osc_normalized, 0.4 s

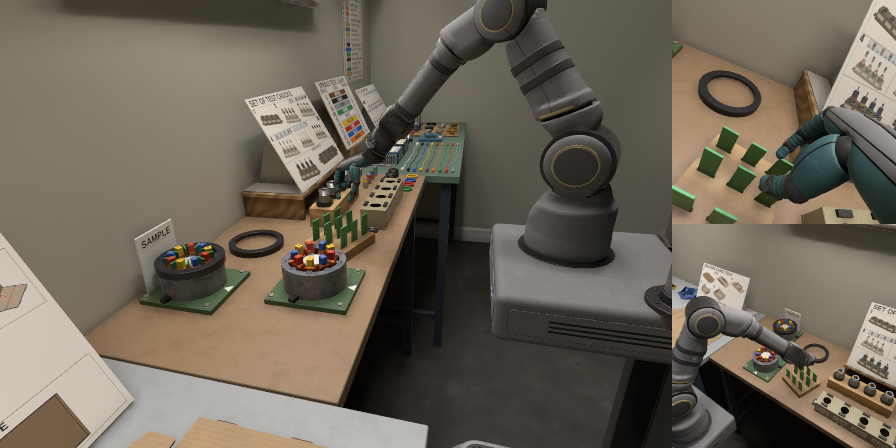R 513 -171 949, 12 23 -97, 91 -42 2, 12, tips 13 22 105, 12 57 105, 6 36 60. Base. Camera 223 745 1274, 30 -87 -38, -95 -31 -5

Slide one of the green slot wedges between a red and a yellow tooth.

[-0.017, -0.091, -0.132, 0.030, -0.002, -0.015, 0.68, 0.000, 0.000, 0.000, 0.000, 0.000, 0.000, 0.000, 0.005, 0.009, 0.000, 0.000, 0.000]
